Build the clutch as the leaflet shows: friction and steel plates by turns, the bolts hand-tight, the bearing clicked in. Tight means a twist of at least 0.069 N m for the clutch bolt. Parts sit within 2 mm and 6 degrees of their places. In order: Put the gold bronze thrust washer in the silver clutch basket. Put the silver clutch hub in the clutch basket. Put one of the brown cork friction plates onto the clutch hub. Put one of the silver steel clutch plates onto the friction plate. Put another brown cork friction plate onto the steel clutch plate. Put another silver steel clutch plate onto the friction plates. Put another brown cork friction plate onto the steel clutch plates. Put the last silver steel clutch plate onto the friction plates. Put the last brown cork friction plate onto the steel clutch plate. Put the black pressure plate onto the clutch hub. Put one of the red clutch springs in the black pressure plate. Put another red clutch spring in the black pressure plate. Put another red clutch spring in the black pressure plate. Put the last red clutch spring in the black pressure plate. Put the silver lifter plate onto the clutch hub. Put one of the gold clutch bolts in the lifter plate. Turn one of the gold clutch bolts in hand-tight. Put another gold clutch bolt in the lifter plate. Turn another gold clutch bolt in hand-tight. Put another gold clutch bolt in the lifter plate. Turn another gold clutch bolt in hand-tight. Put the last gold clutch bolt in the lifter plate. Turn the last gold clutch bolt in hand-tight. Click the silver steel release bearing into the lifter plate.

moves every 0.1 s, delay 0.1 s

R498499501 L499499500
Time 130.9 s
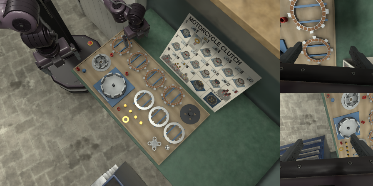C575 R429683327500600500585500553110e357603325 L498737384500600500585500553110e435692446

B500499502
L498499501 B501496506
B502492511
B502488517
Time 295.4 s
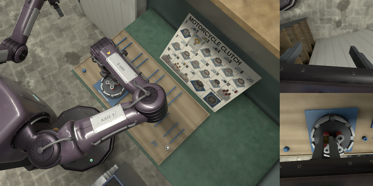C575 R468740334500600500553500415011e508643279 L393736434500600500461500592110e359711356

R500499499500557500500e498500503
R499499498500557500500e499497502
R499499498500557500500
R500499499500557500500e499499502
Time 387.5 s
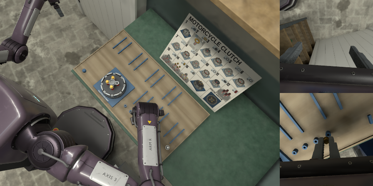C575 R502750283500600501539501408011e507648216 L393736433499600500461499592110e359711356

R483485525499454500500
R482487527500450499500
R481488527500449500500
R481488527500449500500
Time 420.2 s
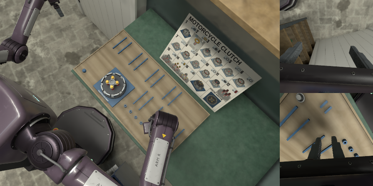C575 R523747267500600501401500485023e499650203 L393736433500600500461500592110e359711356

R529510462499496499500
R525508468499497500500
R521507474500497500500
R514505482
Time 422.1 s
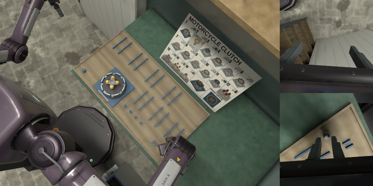C575 R536756250500600500402500479023e496650199 L393736433499600500461499592110e359711356

R499508500
R498505500
hold
hold
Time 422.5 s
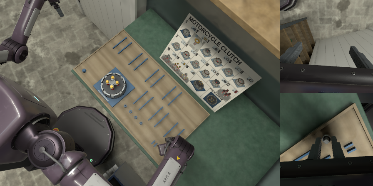C575 R536759250500600500402500479023e497650201 L393736433499600500461499592110e359711356

R498499500500499500477
hold
R499499499
hold
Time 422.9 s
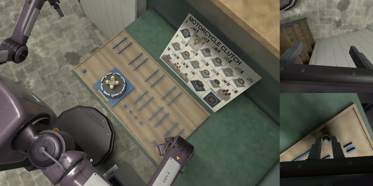C575 R536759250500600500402500478022e497650201 L393736433499600500461500592110e359711356

hold
hold
hold
hold
R498492501
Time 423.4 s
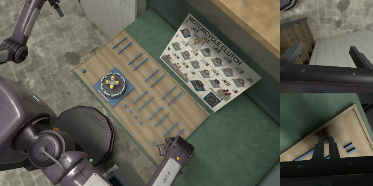C575 R536759250500600500402500478011e497650201 L393736433499600500461500592110e359711356

R496486503
R488483512500498500500
R479482522500496500500
R472482530500494500500
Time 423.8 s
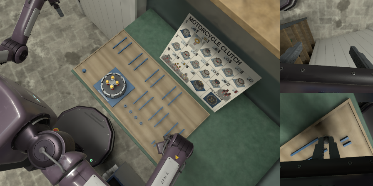C575 R533754253500600500403500476011e496650199 L393736433499600500461499592110e359711356

R469483534500493500500
R467485536500493500500
R466486536500493500500
R466486536500493500500
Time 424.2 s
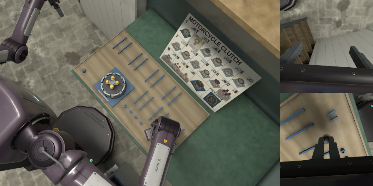C575 R518746271500600500406500465011e500649205 L393736434499600500461499592110e359711356

R466486536500493500500
R466487537500493500500e520493534 Le501499502
R466488536500493501500e519490540
R467487537500493500500
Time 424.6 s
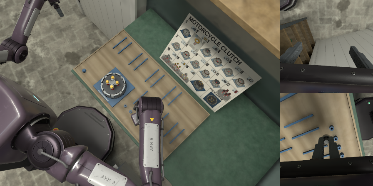C575 R504741287500600500411500455011e508646218 L393736433499600500461499592110e359711356

R465489536500493500500
R465490536500493501500
R466490536501493501500
R466490537501493500500e505490553
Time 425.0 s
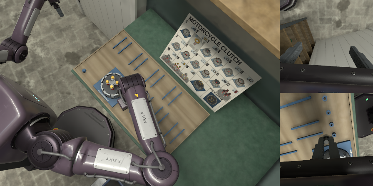C575 R491737302500600500415500447011e513644234 L393736434499600500461499592110e359711356

R465491537500493500500e501490557
R466492536500493500500e496487556
R467494535500493500500e492485553
R472497531500494500500e489490547
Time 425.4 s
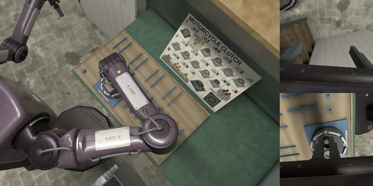C575 R475733320500600500422500437011e513637264 L393736434499600500461500592110e359711356

R477500524500495500500
R485503515501496501500
R492504507
R497503502
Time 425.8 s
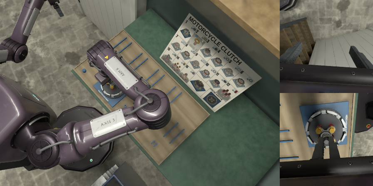C575 R467734328500600500426500433011e510638275 L393736434500600500461500592110e359711356

hold
hold
hold
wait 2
R501499497
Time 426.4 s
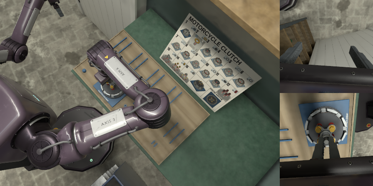C575 R467735329500600500426500433011e510638275 L393736434500600500461500592110e359711356

hold
hold
R500500499
hold
hold
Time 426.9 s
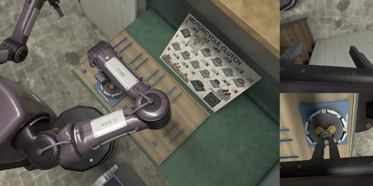C575 R468735328500600500426500433011e510638274 L393736434500600500461500592110e359711356

R500503499
R500506500
R500507500
R499506499
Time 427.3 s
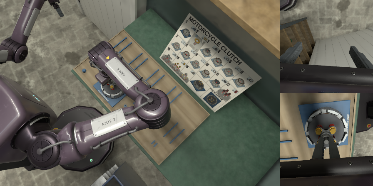C575 R468737329500600500426500433011e510639275 L393736434500600500461500592110e359711356

R499505499
R500504499
R500502499
hold
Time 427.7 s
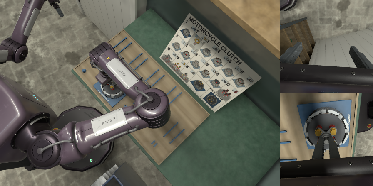C575 R468739329500600500426500433011e510640276 L393736434500600500461500592110e359711356

hold
R500502499
R500503499
hold
hold
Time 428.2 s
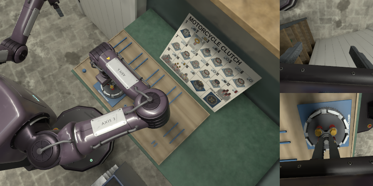C575 R468739329500600500426500433011e510640276 L393736434500600500461500592110e359711356

R500502498
R500500498
R500498498
R500497499
R499497499
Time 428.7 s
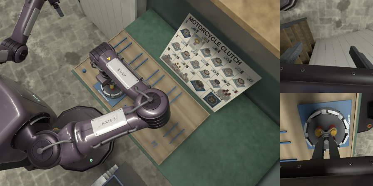C575 R468739329500600500426500433011e510640275 L393736434500600500461500592110e359711356

hold
hold
R499500499
R499501499
R500501498
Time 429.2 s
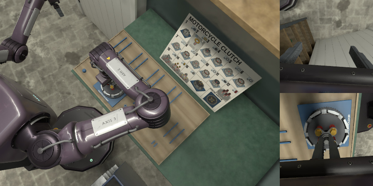C575 R468739329500600500426500433011e510640275 L393736434500600500461500592110e359711356

R500500498500500500514
R500500499500500500509
hold
hold
hold
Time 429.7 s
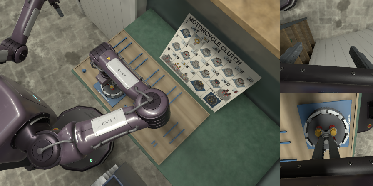C575 R468739329500600500426500433011e510640275 L393736434500600500461500592110e359711356

hold
R500498498
R500490498
R500480499
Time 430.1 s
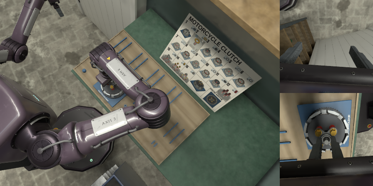C575 R468738328500600500426500433020e510640275 L393736434500600500461500592110e359711356

R499468499e497474497
R499460499500500500540e494464497
R499460499e492464496
R499466498e493471494
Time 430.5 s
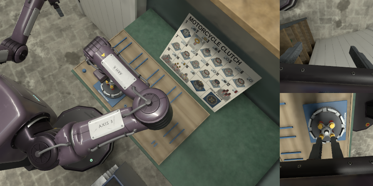C575 R468722329500600500426500433020e508626272 L393736434500600500461500592110e359711356

R499476499
R500486499
R500494499
R500498499
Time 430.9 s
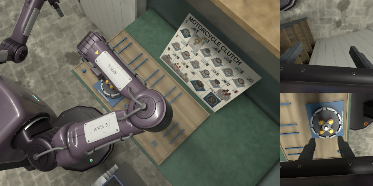C575 R468715328500600500426500433058e507622270 L393736434500600500461500592110e359711356

hold
hold
hold
hold
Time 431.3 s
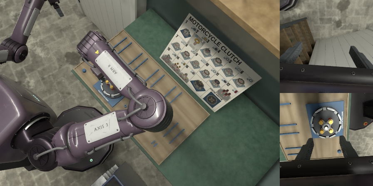C575 R468715329500600500426500433060e507621270 L393736434500600500461500592110e359711356

hold
hold
hold
hold
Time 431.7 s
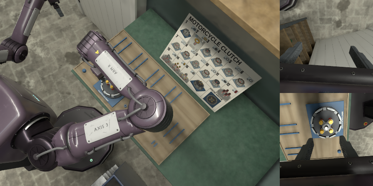C575 R468715329500600500426500433060e507621270 L393736434500600500461500592110e359711356

done
